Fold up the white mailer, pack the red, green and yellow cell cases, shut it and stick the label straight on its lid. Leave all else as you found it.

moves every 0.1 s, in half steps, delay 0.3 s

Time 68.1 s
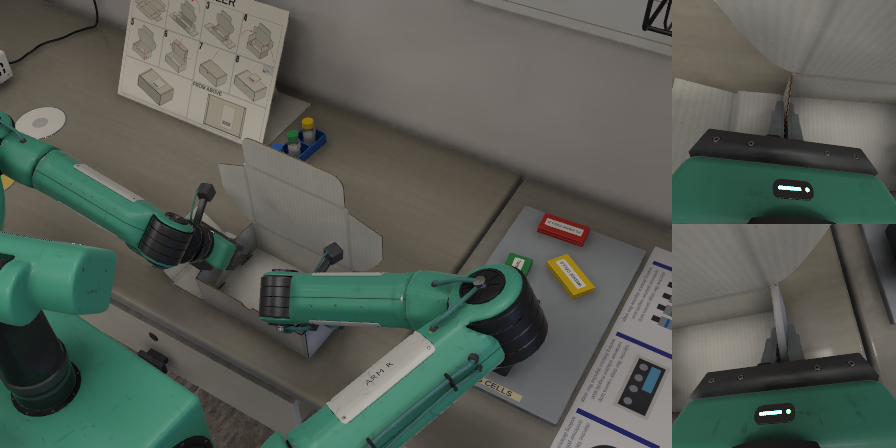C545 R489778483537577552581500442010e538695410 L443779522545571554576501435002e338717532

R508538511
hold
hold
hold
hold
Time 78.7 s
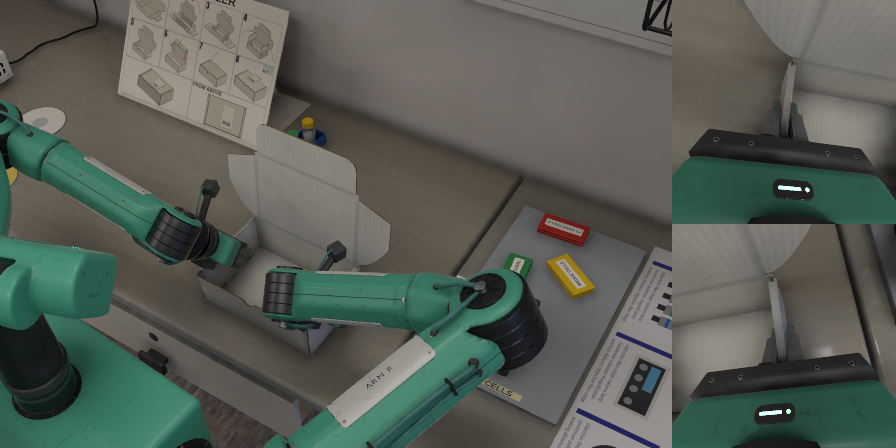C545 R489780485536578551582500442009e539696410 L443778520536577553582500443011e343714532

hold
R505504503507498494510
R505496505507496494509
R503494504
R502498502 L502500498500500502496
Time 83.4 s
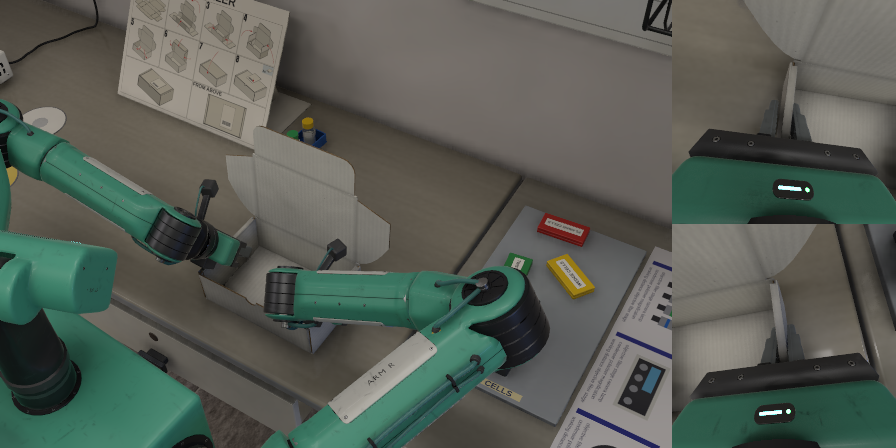C545 R490779486536577553583500444010e539695410 L442778520536576553583500444018e342714532

R510534508 L502500500
R510538510
R510538510
hold
hold
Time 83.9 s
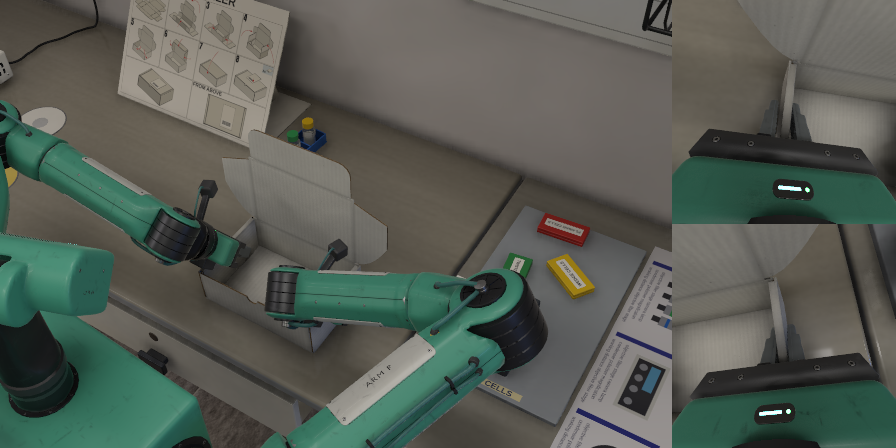C545 R490780486535578552583500444011e539696410 L442778520536576553583500444018e343714532

hold
R513534512 L501502504500500500491
L499506506500498500500
L502512508
L502520510
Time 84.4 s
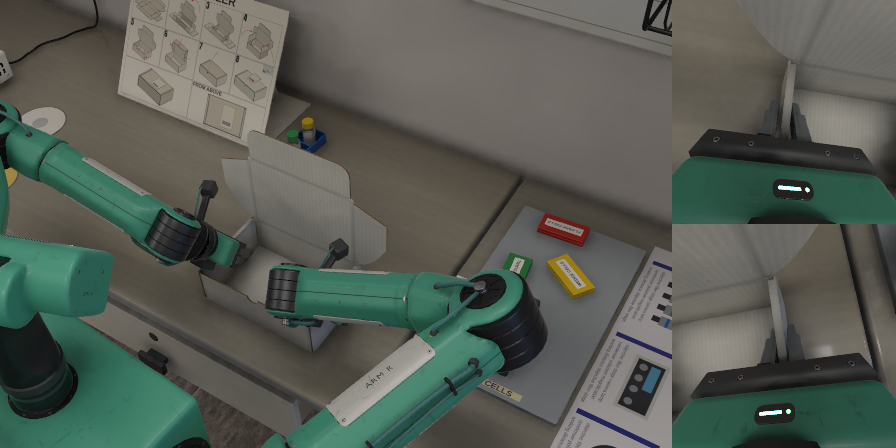C545 R490781486534579550583500444011e539696410 L442778520536576553583500444018e343714532

L502524510
L502528512
L505534513
L505538515
L505538515
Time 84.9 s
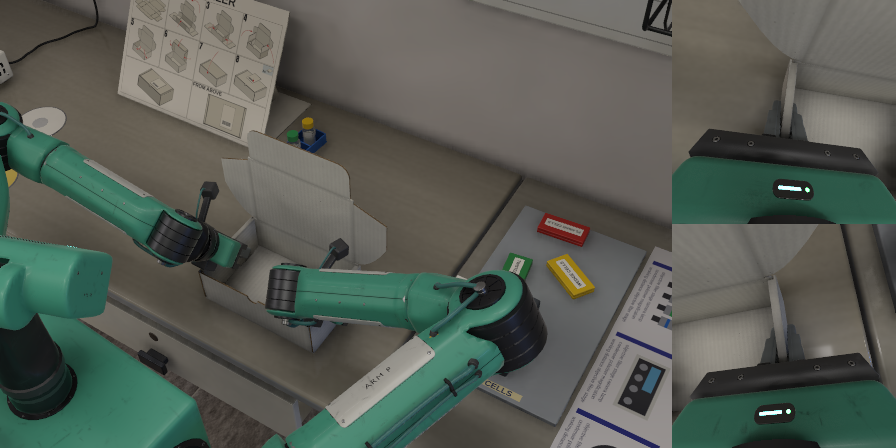C545 R490781486534579550583500444011e539697411 L442780520536576554583500445010e343715532

hold
hold
hold
hold
hold
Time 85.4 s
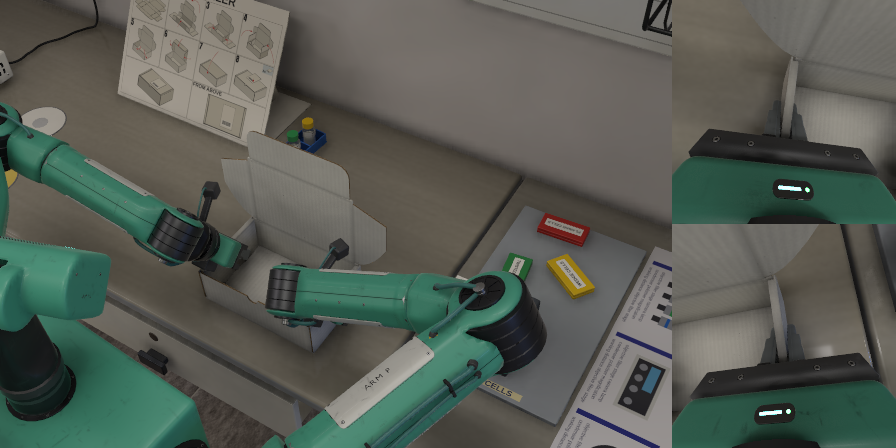C545 R490781486534579550583500444011e539697411 L442780520535578552583500445010e343715533

R511518512509498494533 L505516513507500496534
R506500511509498494535 L502500510507500496536
R506486507509498492500 L499484506
R497470496507498494510 L493468495505500497509e493482497
R483438479502500500500 L484438475500500500500e489462496
R474412463495502503500 L479414459495500503500e490448492
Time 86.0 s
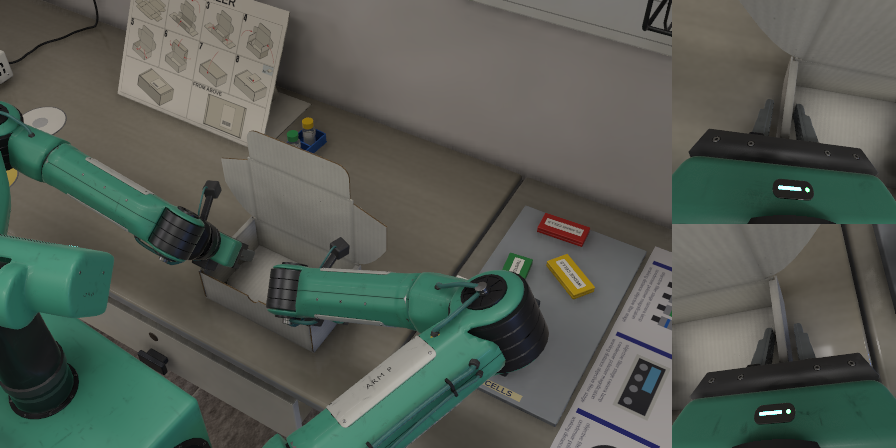C545 R490780487534579551583501444040e539696410 L442780521534579552583500445041e343714532

R481402451488504509500 L475402460489500508500
R498408443485510515500 L475406470482498510500
R536442427488526519500e527470417 L476430491475482505500
R570482416492542520503e541498403 L477460507469464500497
R601502436494550522500e544522401 L477478517467454497500
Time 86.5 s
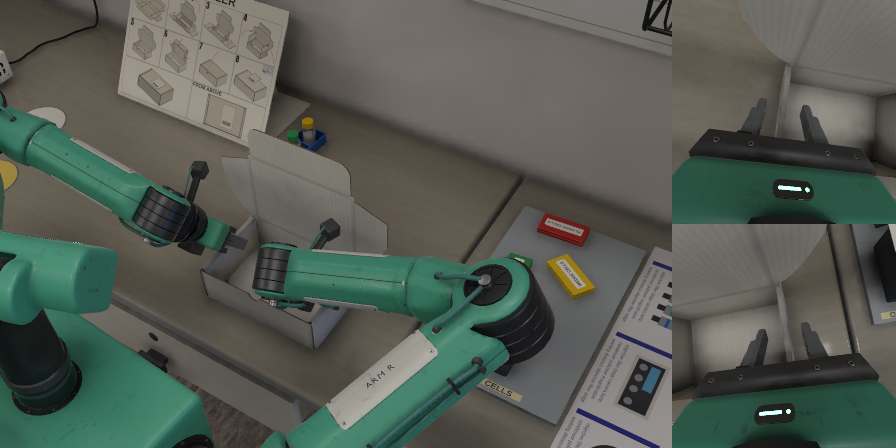C545 R486763481533582548583500444050e539685404 L438763515532581549583500445050e340704531

R621504464494550522500e538530410 L476484523469450496500
R628502485494550520500 L475492528473448498500
R626500498496548519503 L475498528475448499500
R624502515496548519500 L476502530477446499500
R621504532495548517500 L478502529477446499500
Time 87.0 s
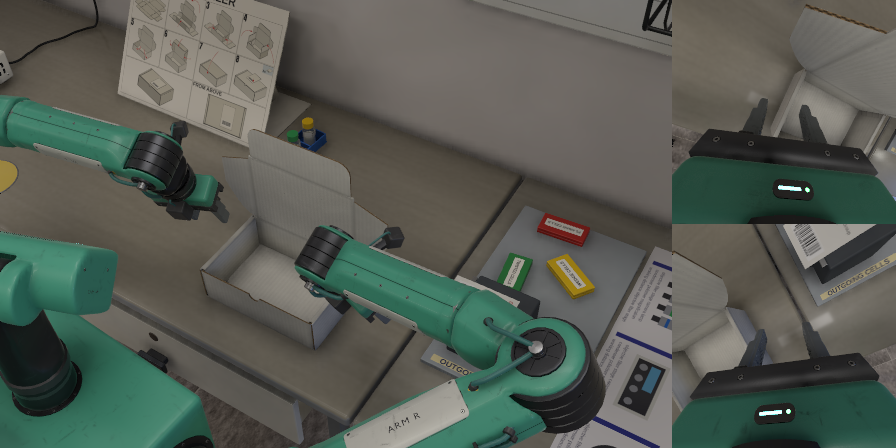C545 R507756465529591530557509418053e548684379 L432751517520592533596488475047e333700528

R616504547495548517500e500514531 L478502531478446501500e491502498
R610506555495546517503e496514548 L476502532478448501497
R610504557495546517500e492518561 L476502530480448500500
R608506559495546517500e489524572 L479502525480450500500
R609506561497546517500e483526583 L487502515488468501500
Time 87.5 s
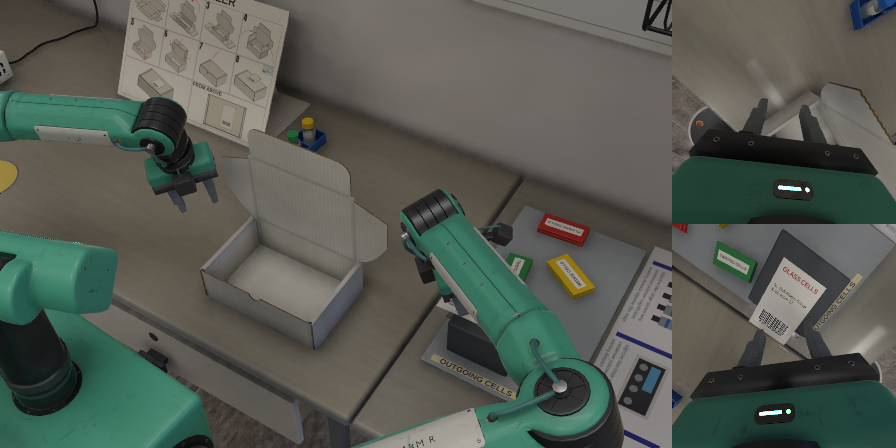C545 R540757470522597514513511401056e551691374 L426751525508598518595487528047e329701528

R606506557497544517503 L495500505
R592504548497538515500
R574502540498532511500
R565502537498528509500
R542502526499520506500
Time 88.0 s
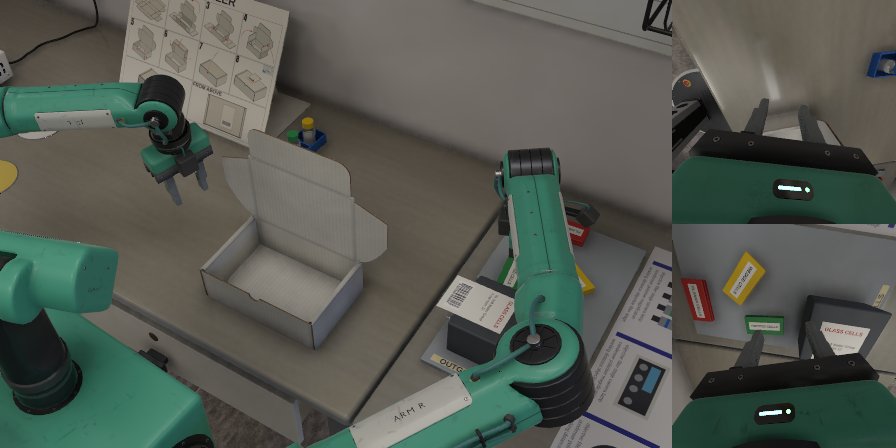C545 R570759486508600503469505405062e548697393 L421752531504600506580494559044e326702527

R515502511
hold
hold
hold
hold
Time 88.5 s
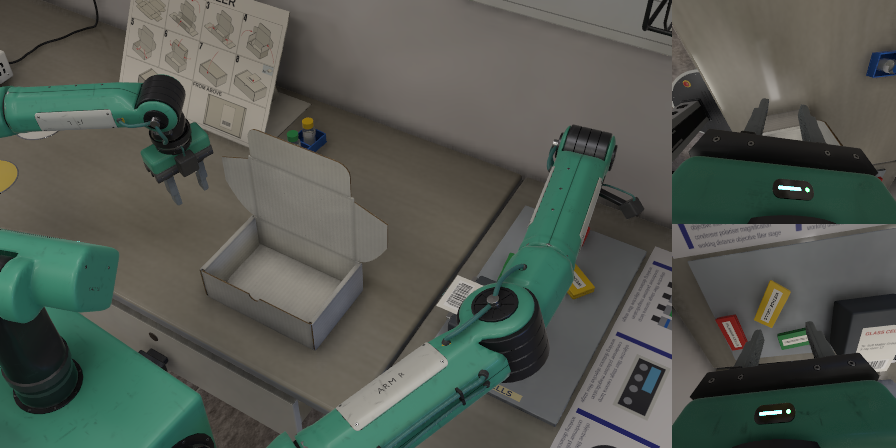C545 R584760493499600500449500414062e541704411 L421752531504600506580493559044e326702527

R497500496
R500498490 B501500502
R504498481500502500500 B502500505
R508498472500504500500 B503500509
R512498461500506500500 B504500512
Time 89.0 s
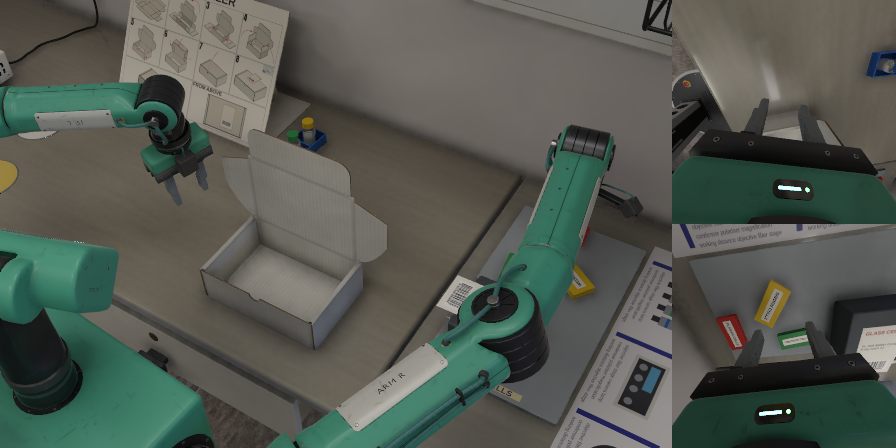C545 R584760493500600500449500414062e541704410 L421752531504600506580493559044e326702527

R514498452500506500500 B505500514
R517498443500506500500 B506500516
R519498437500508500500 B506500519
R520498432500508500500 B507499521
R522498430500508500500 B507499522
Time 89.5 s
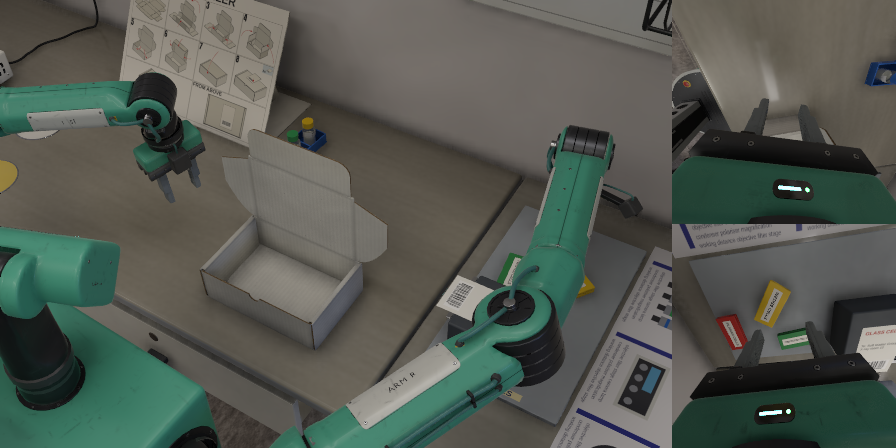C545 R584760493500600500449500414062e546703408 L417752533503600506578493562044e322702526

R524498428500510500500 B508500522
R523500426500510500500 B508500522
R522498428500508500500e520494439 B508500522
R520498430500508500500 B507500522
R519496435500508500500 B507500521
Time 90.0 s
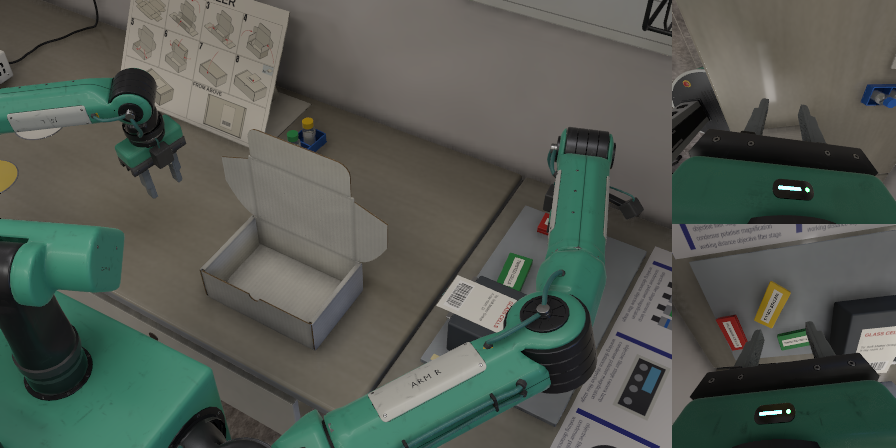C545 R584760493500600500449500414062e554701404 L408752537503600507573493568044e314702523

R518498439500508500500 B506500519
R517498445498508500500 B506500517
R515498454498506500500 B505500514
R511498463500504500500 B504499512
R508500472 B503499509
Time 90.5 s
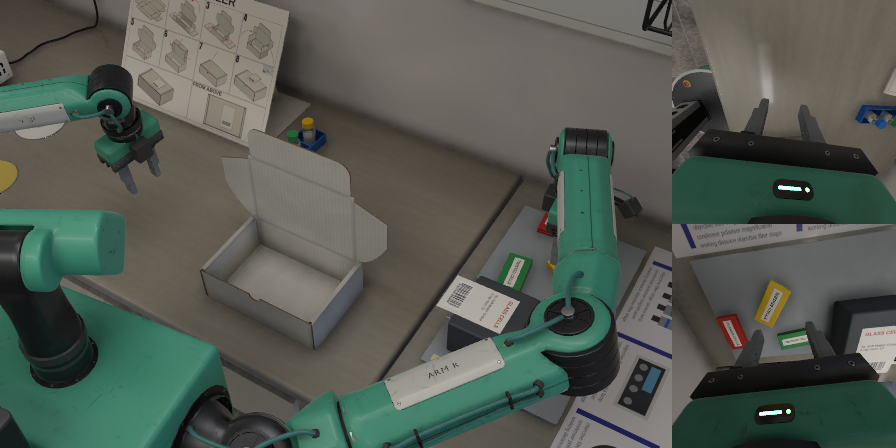C545 R584760493501600501449501414062e561700402 L398752541502600507568493573044e305702519

R506496480500502500500 B502500506
hold
hold
R498498498
hold
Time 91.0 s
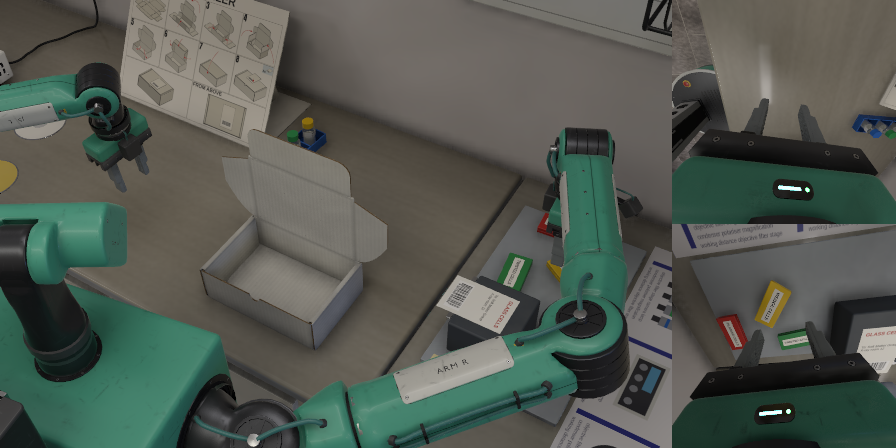C545 R584760494500600500450500414062e563701402 L393752542502600507565493576044e301702516

hold
hold
R512504538
R524512577500500500503
R528516596500498500500
R530514594
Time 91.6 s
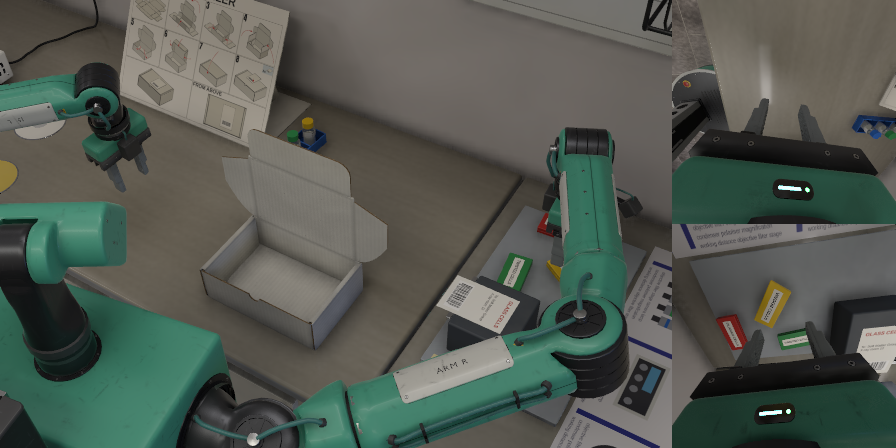C545 R584760493500600500450500414062e563701402 L393752542502600507565493576044e301702516

R525512579
R520508565
R518508557
R510506537
R503502514
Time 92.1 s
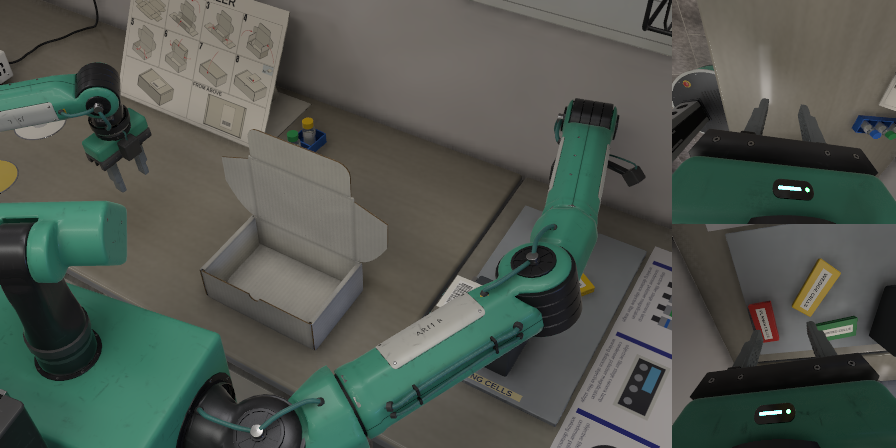C545 R592764516500600500450500413065e554706430 L393752542502600507565493576044e301702516

hold
hold
hold
hold
hold
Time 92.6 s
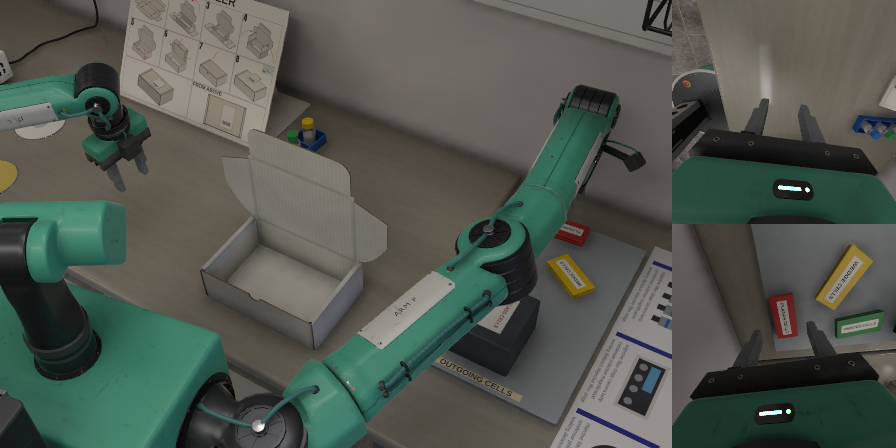C545 R595765524500600500450500413065e544710445 L393752542502600507565493576044e301702516

R497498495
hold
R497496495
hold
hold
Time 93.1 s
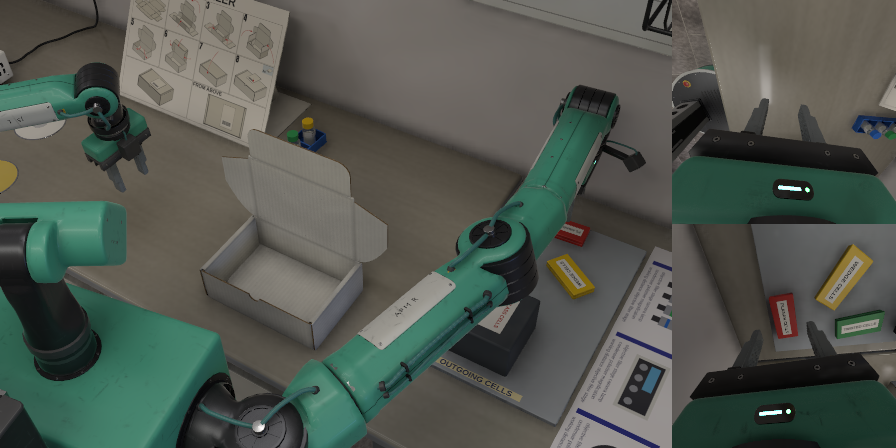C545 R595765524500600500450500413065e544710445 L392752542502600507565493576044e301702516

R494526499
R490552500
R492560500
R494552499500502500500
R496546499
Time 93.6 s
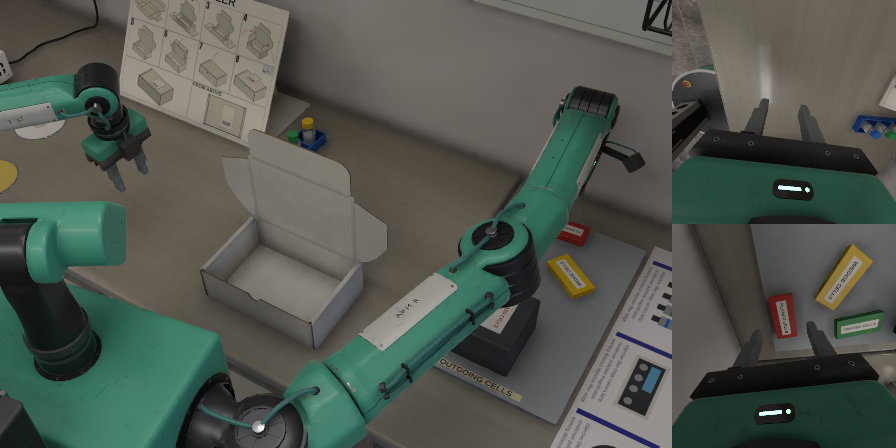C545 R594767524500600500450500413065e545711444 L392752542502600507565493576044e301702516

R496540499500500500493
R497524496
hold
R499498496
hold
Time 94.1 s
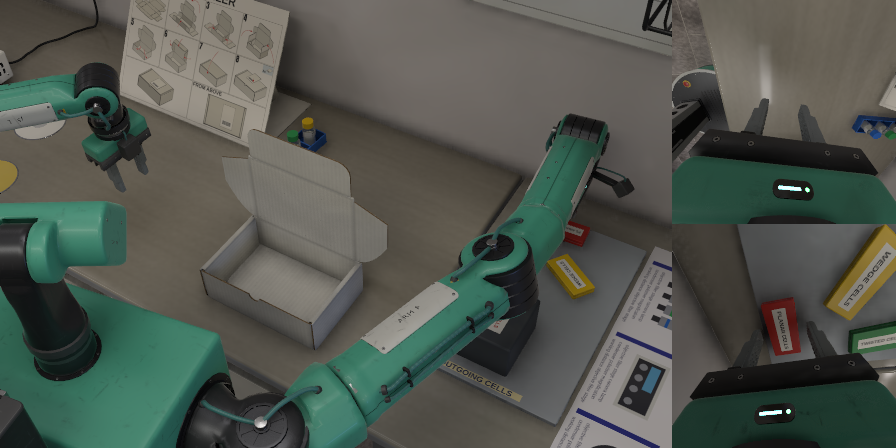C545 R593781525500600500449500414065e545718445 L393752542502600507565493576044e301702516

hold
R497498496500500500493
R497498496500500500493
R497496496500500500493
R497496496500500500493
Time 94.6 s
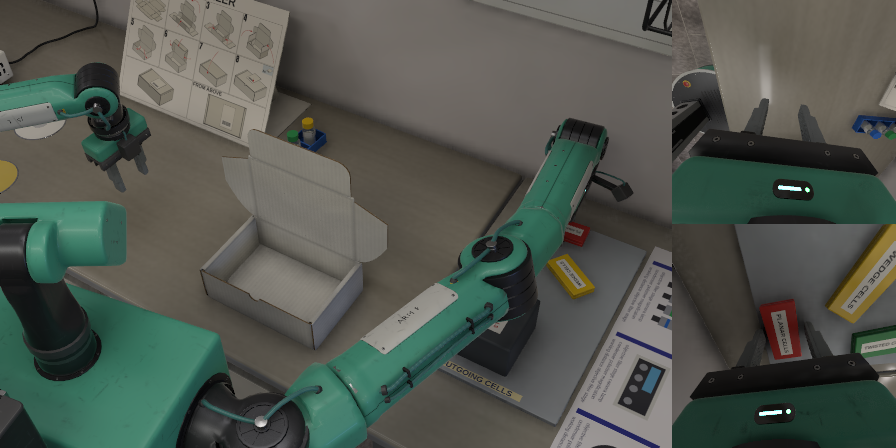C545 R593782525500600500450500414058e545718445 L393752542502600507565493576044e301702516

R497498496502500500493
R499498496502500500493
R499498496
R497498496500500500493
R495490495500500500504
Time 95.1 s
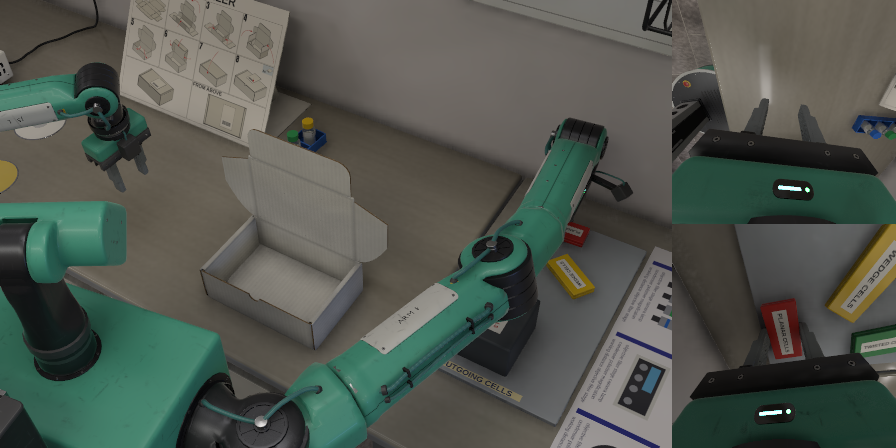C545 R593782525500600500450500414044e546718444 L393752542502600507565493576044e301702516

R488448482
R478406466e534436446
R461398441
R443418424500498502500
R427446415498490502500
